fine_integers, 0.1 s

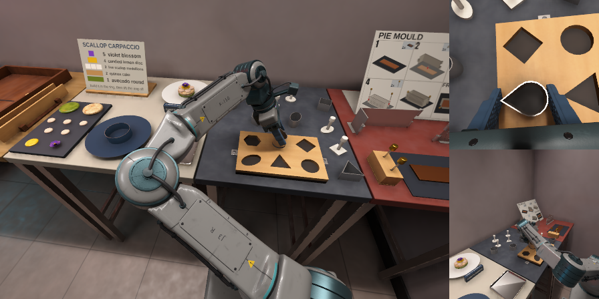R 496 35 56, -1 -53 -85, -100 2 0, 57. Base. Camera 3 160 485, 68 8 -72, 12 -99 0
49629,3462,5629,18845,-19204,5462,5679,0,0,0

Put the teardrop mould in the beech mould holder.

49620,3428,5246,18899,-19250,5382,4685,-3,2,-5
